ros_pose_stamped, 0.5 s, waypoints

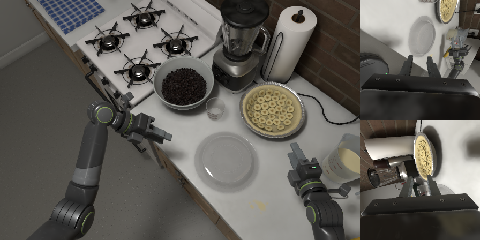R 582 -446 1032, 92 15 -36, -35 -5 -93, 34. L 592 -46 1068, -4 -74 -67, -4 -67 74, 34. Camera 274 -172 1836, 45 9 -89, 7 -100 -7
right_pose: {position: {x: 0.5821, y: -0.4460, z: 1.0316}, orientation: {x: -0.626, y: 0.535, z: -0.366, w: 0.433}}
right_gripper: {position: 0.0340}
left_pose: {position: {x: 0.5923, y: -0.0458, z: 1.0681}, orientation: {x: 0.914, y: -0.025, z: -0.011, w: 0.406}}
left_gripper: {position: 0.0339}

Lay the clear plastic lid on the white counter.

finished: true
